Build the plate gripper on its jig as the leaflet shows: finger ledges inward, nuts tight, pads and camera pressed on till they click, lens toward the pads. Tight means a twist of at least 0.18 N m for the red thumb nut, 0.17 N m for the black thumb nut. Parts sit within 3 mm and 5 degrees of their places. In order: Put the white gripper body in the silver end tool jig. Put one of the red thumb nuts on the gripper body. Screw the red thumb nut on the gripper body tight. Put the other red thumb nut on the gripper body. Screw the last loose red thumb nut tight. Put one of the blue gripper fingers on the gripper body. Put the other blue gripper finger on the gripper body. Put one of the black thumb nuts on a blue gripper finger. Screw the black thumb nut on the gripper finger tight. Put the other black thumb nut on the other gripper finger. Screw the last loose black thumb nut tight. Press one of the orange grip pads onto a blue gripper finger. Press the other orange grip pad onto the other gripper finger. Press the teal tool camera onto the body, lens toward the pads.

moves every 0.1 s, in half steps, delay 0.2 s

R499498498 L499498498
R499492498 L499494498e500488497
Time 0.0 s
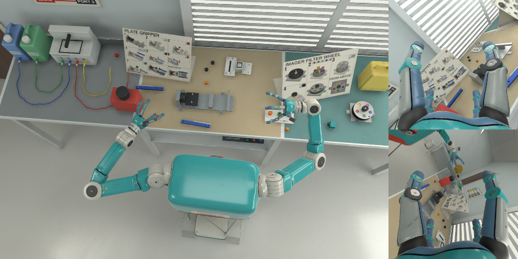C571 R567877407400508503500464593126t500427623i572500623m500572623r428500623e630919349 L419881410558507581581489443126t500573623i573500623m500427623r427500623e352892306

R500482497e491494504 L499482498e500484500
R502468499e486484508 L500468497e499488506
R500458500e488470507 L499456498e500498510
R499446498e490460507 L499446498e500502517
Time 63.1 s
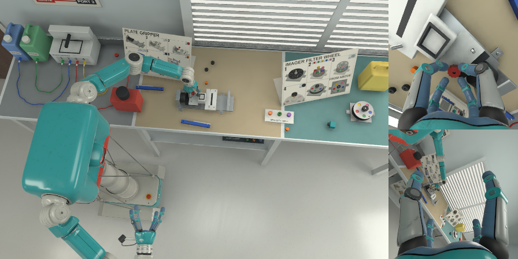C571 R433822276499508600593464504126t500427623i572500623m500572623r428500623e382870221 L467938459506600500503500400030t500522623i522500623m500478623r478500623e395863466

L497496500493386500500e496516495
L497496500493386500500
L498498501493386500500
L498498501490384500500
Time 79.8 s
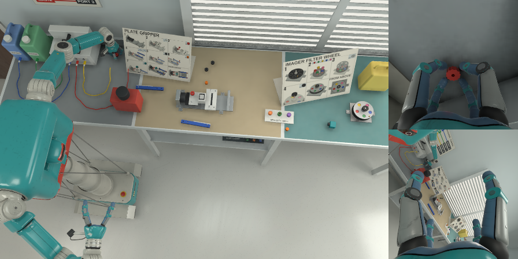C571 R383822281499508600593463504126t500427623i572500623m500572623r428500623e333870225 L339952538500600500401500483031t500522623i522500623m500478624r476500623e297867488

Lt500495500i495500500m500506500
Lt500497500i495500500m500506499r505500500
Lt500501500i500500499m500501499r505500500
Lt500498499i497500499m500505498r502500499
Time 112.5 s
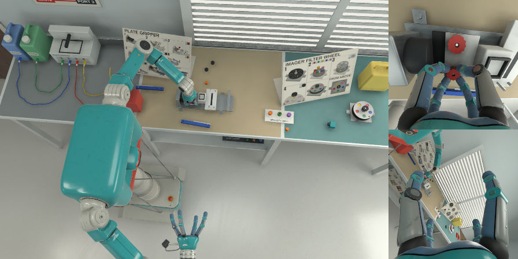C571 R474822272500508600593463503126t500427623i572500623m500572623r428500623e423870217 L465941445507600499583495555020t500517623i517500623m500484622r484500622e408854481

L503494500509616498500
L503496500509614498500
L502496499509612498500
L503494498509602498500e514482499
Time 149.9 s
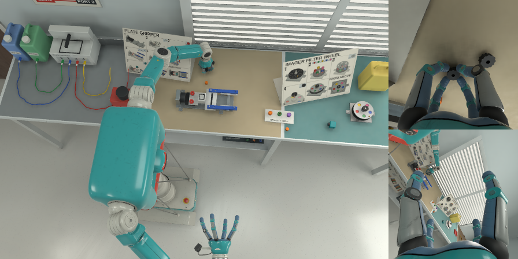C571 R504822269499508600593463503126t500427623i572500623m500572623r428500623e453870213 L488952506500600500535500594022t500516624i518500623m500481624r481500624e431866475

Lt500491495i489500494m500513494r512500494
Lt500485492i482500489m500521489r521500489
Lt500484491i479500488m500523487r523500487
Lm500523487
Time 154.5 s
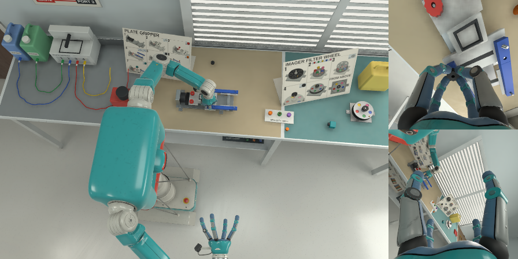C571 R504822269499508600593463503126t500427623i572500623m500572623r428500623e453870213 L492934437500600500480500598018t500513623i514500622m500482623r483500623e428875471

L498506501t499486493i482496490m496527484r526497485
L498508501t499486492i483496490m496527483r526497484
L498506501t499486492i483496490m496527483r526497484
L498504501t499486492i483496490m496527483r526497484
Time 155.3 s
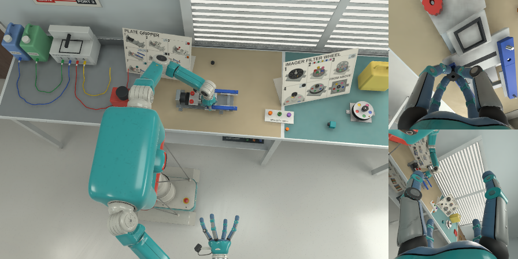C571 R504822269499508600593463503126t500427623i572500623m500572623r428500623e453870213 L492936436500600499480501598018t500513623i514500622m500482623r483500623e428876470

L500498500503530500500t499486492i483496490m496527483r526496484
L501498502502564499500t499486492i483496490m496527483r526496484
L503498500500592500500t499486492i483496490m496527483r526496484
L503498500500608500500t499486493i483496491m495527484r526496484
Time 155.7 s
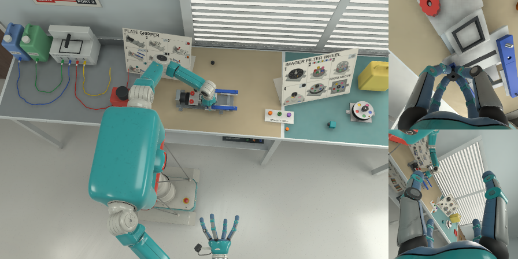C571 R504822269499508600593463503126t500427623i572500623m500572623r428500623e453870213 L492936436500600500496500600018t500513623i514500622m500482623r483500623e429873471

L503498500502614499500t499486493i483496491m495527484r526496484
L504498499503616500500t499486493i483496491m495527484r526496484
L503498498501616502500t499486492i483496490m495527483r526496484
L503498498500616500500t499486492i483496490m495527483r526496484
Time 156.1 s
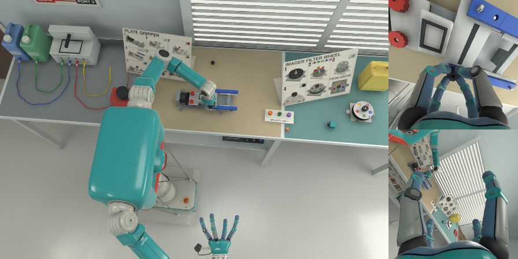C571 R504822269499508600593463503126t500427623i572500623m500572623r428500623e453870213 L492936437501600500569499572018t500513623i514500623m500482623r483500623e433865475

L503498498500616500500t499486492i483496490m495527483r525496484
L502498496500614500500t499486492i483496490m495527483r525496484
L502498496500616500500t499486492i483496490m495527483r525496484
L502498496500618500500t499487492i483496490m495527483r525496484
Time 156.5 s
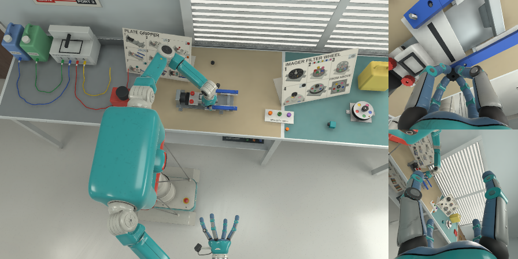C571 R504822269499508600593463503126t500427623i572500623m500572623r428500623e453870213 L493936436500600500600500495018t500513623i514500622m500482623r483500623e437859476

L500498497502616499500t499487492i483495490m495527483r525496484
L499498496502614499500t499487493i484495491m495527483r525496484
L499498496501616502500t499487493i484495491m495527483r525496484
L499498496501618502500t499487493i484495491m495527483r525496484
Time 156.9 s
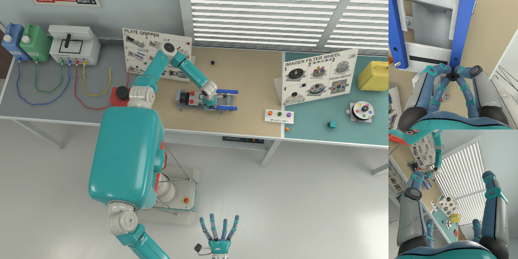C571 R504822269499508600593463503126t500427623i572500623m500572623r428500623e453870213 L493936436500600500561500421018t500513623i514500622m500482623r483500623e440855477

L498498497500616500500t499487493i484495491m495527483r525496484
L498498497500616500500t499487493i484495491m495527483r526496484
L499498498500616500500t499487493i484495491m495527483r526496484
L499498498500616500500t499487493i484495491m495527483r526496484
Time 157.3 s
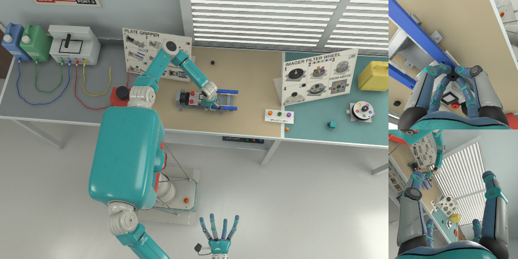C571 R504822269499508600593463503126t500427623i572500623m500572623r428500623e453870213 L493936435500600500479500402018t500513623i514500622m500482623r483500623e442851477

L497498500500616500500t499487493i484495491m495527483r526496484
L497498500501618502500t499487493i484495491m495527483r526496484
L498498501501618502500t499487493i484495491m495527483r526495484
L498498501500614500500t499487493i485495492m495527483r526495484
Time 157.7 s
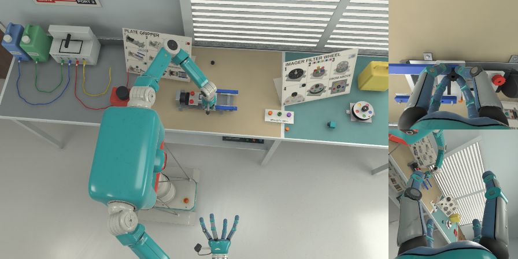C571 R504822269499508600593463503126t500427623i572500623m500572623r428500623e453870213 L492936435499600500412499452018t500513623i514500622m500482623r483500623e444848477

L500498500500604500500t499487493i485495492m495527483r526495484
L500498500502586499500t499487493i485495492m494527483r526495484
L500498500500554500500t499487493i485495492m494527483r526495484
L502498499500520500500t499487493i485495492m494527483r526495484
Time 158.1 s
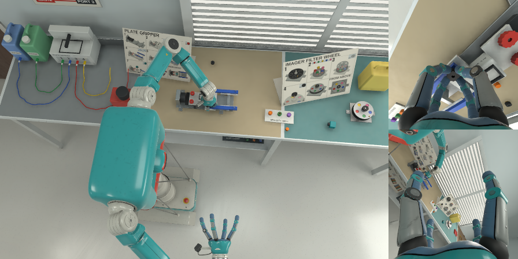C571 R504822269499508600593463503126t500427623i572500623m500572623r428500623e453870213 L492936436499600500405499530018t500514623i514500622m500482623r483500623e445845477

Lt499487493i485495492m494527483r526495484
Lt499487493i485495492m494527483r526495484
Lt499489495i488497494m498522488r521498489
L504496499500494500500t500496498i495498498m498509496r509498496
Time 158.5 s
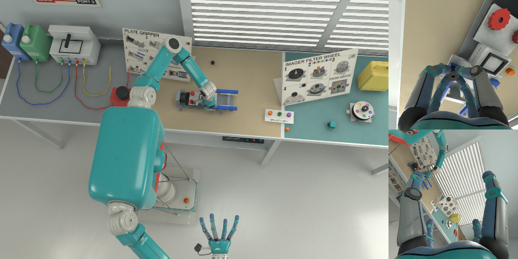C571 R504822269499508600593463503126t500427623i572500623m500572623r428500623e453870213 L491936436500600500411499545018t500514623i514500622m500482623r483500623e446845477

L506496501500486500500t500501500i501500500m500499500r499500500
L506496501500470500500t500502500i501500500m500498500r498500500
L504498499499450498500t500502500i502500500m500497500r497500500
L503498500499424498500t500503499i503500499m500496500r496500500
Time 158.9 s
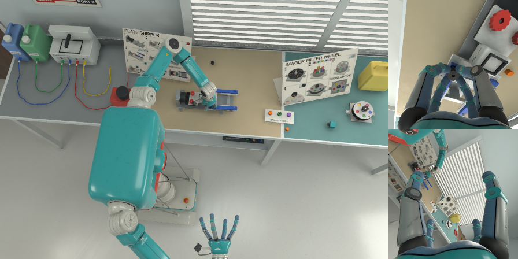C571 R504822269499508600593463503126t500427623i572500623m500572623r428500623e453870213 L492936436499600500408499539022t500516624i517500623m500481623r481500623e446845477

L500498500500400500500t500505499i505500500r496500500
L497498500500390500500t500505499m500498500r498500500
L497498500499390498500
L498498501499388498500t500501500
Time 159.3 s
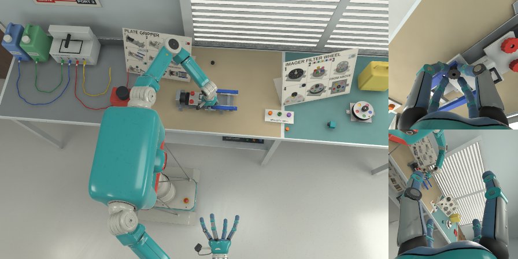C571 R504822269499508600593463503126t500427623i572500623m500572623r428500623e453870213 L493936436499600500402499478030t500521623i520500623m500478623r478500623e444848477

L498498501500386500500t500499500i501500500
L498498501500388500500
L497498500499386498500
L498496501499386498500
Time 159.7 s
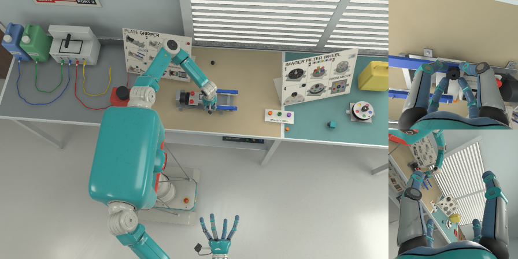C571 R504822269499508600593463503126t500427623i572500623m500572623r428500623e453870213 L493936436499600500450499413032t500523623i522500623m500477623r477500623e443850477

L498496501499388498500
L500498500500388500500
L499498498500390500500
L497498500499388498500
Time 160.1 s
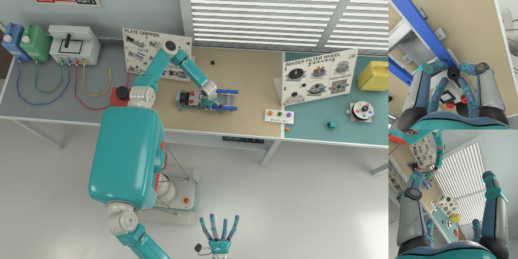C571 R504822269499508600593463503126t500427623i572500623m500572623r428500623e453870213 L492936436500600499532499405032t500523623i522500623m500477623r477500623e440854477

L498498501499388498500
L497498500499388498500
L498498501500388500500
L500498500500388500500
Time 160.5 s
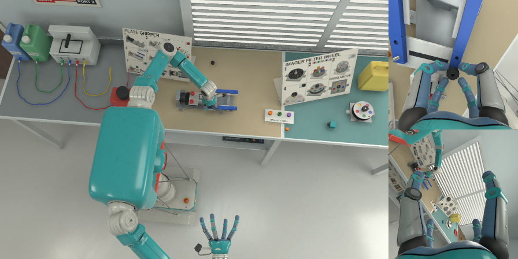C571 R504822269499508600593463503126t500427623i572500623m500572623r428500623e453870213 L492936436500600499592499461032t500523623i522500623m500477623r477500623e437858477

L498498501500388500500
L497498500499386498500
L497498500499386498500
L499498498500388500500
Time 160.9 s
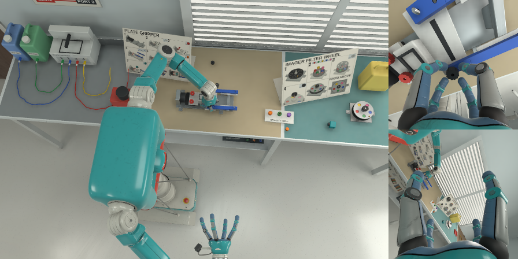C571 R504822269499508600593464503126t500427623i572500623m500572623r428500623e453870213 L492936436500600500591500542032t500523623i522500623m500477623r477500623e435863475

L500498500500388500500
L498498501499388498500
L498498501499388498500
L497498500500388500500
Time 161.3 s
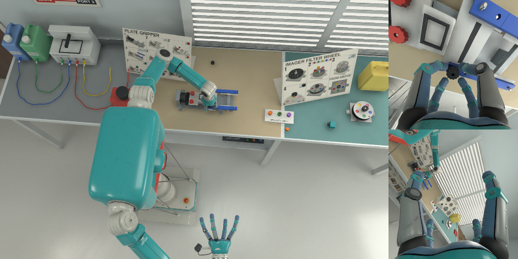C571 R504822269499508600593464503126t500427623i572500623m500572623r428500623e453870213 L492936436500600500529500596032t500523623i523500623m500477623r477500623e431870473

L500498500500390500500e485546474
L500498500500408500500
L497498500500432500500
L498498501500464500500
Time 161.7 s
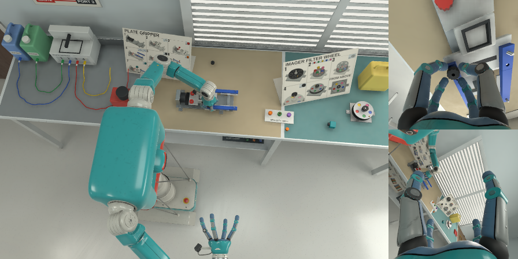C571 R504822269499508600593463503126t500427623i572500623m500572623r428500623e453870213 L493936436500600500450500587032t500523623i522500623m500477623r477500623e428879468

hold
L500498500500498500500
hold
hold
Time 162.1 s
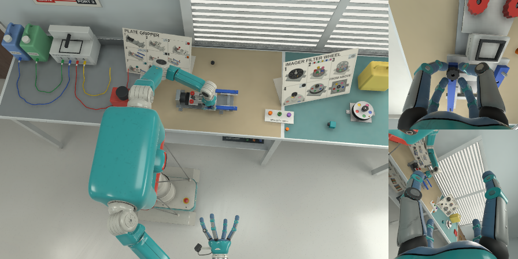C571 R504822269499508600593463503126t500427623i572500623m500572623r428500623e453870213 L492936436499600500431499573032t500523623i522500623m500477623r477500623e428881467

L497496500500506500500t500497500i497500500m500503500r503500500
L497496500500516500500t500495500i495500500m500505500r505500500
L500498500500532500500
L500498500500552500500t500495500i495500500m500505500r505500500
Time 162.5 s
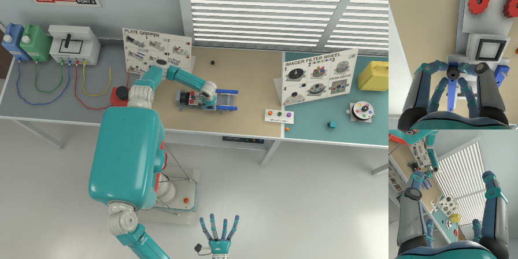C571 R504822269499508600593463503126t500427623i572500623m500572623r428500623e453870213 L492936436499600501433499575029t500521623i521500623m500478623r479500623e428880467

L500498500500578500500t500495500i495500500m500505500r505500500
L500496500500600500500t500499500i495500500m500505500r505500500
L500496500500610500500t500496498i494500497m500506497r506500497
L500498500500612500500t500489494i485500491m500515492r515500492
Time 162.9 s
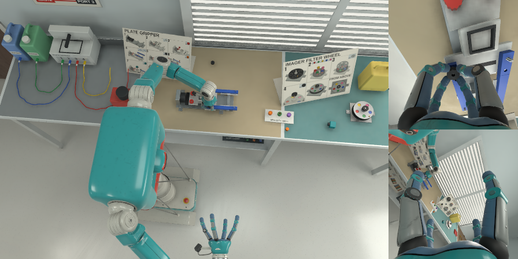C571 R504822269499508600593463503126t500427623i572500623m500572623r428500623e453870213 L492936436500600501474499597021t500517624i517500624m500483624r483500624e430874471

L500498500500612500500t500483491i477500486m500522486r522500486
L500496500500612500500t500483490i476500485m500523485r523500485
L500496500502612499500t500484491m500522486r522500486
L500496500502612499500
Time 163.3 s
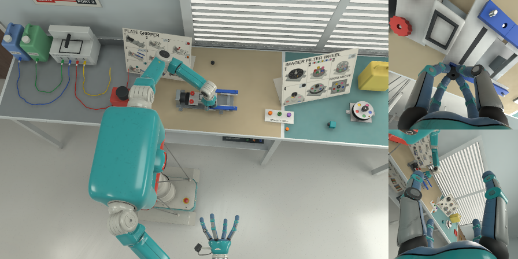C571 R504822269499508600593463503126t500427623i572500623m500572623r428500623e453870213 L492936436500600500554500584018t500515623i516500623m500484623r485500623e433866474

L500496500500612500500i477500486
L500496500501614502500
L500496500501614502500
L500496500500612500500
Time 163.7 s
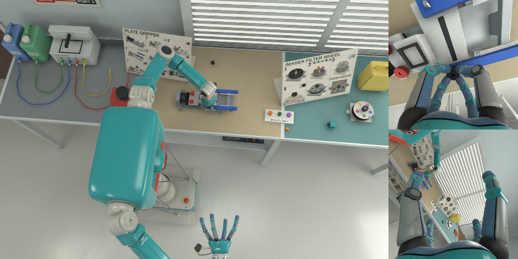C571 R504822269499508600593463503126t500427623i572500623m500572623r428500623e453870213 L492936436500600500599500516017t500515623i516500623m500484622r485500622e436860476

L500496500500610500500
L500496500500610500500
L500496500500612500500
L502496499500612500500t500486492i479500488m500520488r519500489
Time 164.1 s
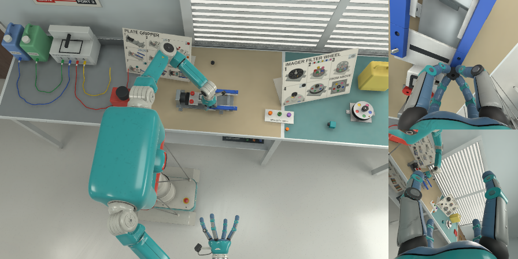C571 R504822269499508600593463503126t500427623i572500623m500572623r428500623e453870213 L492936436500600499578500437018t500515623i516500623m500484623r485500622e439855477

L502496499503612500500t500485491i477500486m500522487r522500487
L502496499502612499500t500486492i479500488m500520488r520500489
L502496499500612500500t500485491i478500486m500522486r522500486
L502496499501614502500
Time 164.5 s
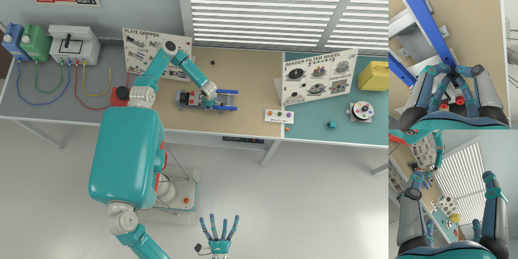C571 R504822269499508600593463503126t500427623i572500623m500572623r428500623e453870213 L492936436500600500506500400018t500515622i515500623m500484623r484500622e442851477

L502494499501614502500
L502494499500612500500r522500487
L502496499500612500500
L502494499500612500500
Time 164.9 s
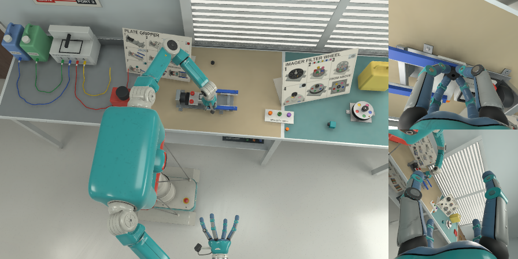C571 R504822269499508600593463503126t500427623i572500623m500572623r428500623e453870213 L492936436499600500429499429017t500515622i515500622m500484622r484500622e444848477

L502494499500612500500
L502496499502608499500
L502494499502592499500
L502494499500568500500
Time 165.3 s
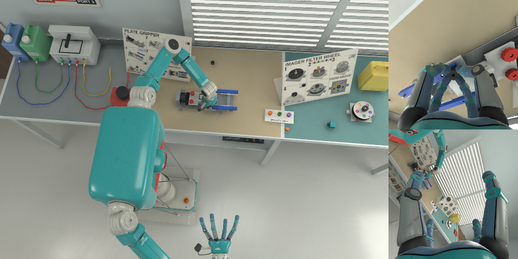C571 R504822269499508600593463503126t500427623i572500623m500572623r428500623e453870213 L492936436499600500400499505017t500516622i515500622m500485622r484500622e445846477

L502496499500538500500
hold
hold
hold
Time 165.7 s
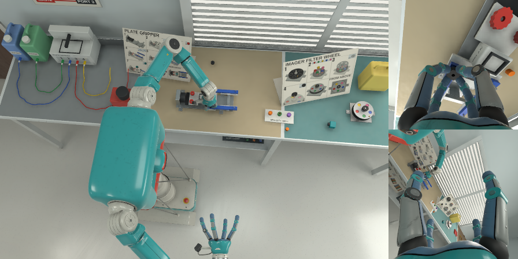C571 R504822269499508600593463503126t500427623i572500623m500572623r428500623e453870213 L492936436499600500411499545017t500516622i515500622m500485622r485500622e446845477

L502494499500494500500t500492496i488500494m500511494r512500494
L502494499500484500500t500499500i499500500m500501500r501500500
L502496499499468498500t500501500i501500500m500499500r499500500
L500496497499448498500t500502500i502500500m500497500r497500500
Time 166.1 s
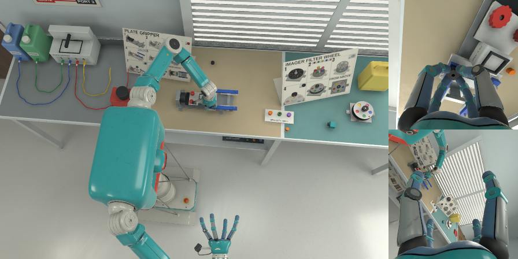C571 R504822269499508600593463503126t500427623i572500623m500572623r428500623e453870213 L492936436499600501410499543018t500516623i516500623m500484622r484500623e446845477

L499496498499420498500t500503499i503500499m500496499r497500499
L499498498500398500500i503500499r497500499
L497498500500390500500t500502499m500497500r498500500
L497498500499388498500
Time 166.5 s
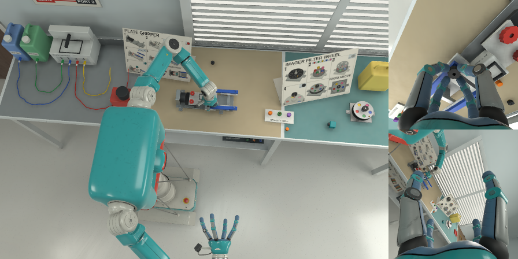C571 R504822269499508600593464503126t500427623i572500623m500572623r428500623e453870213 L493936436500600500400500497025t500520623i519500623m500481622r481500622e445847477

L498498501499388498500t500501500r499500500
L498498501500388500500i501500501m500499501
L498498501500388500500t500501501i502500501m500499501r498500501
L497498500499386498500m500499501
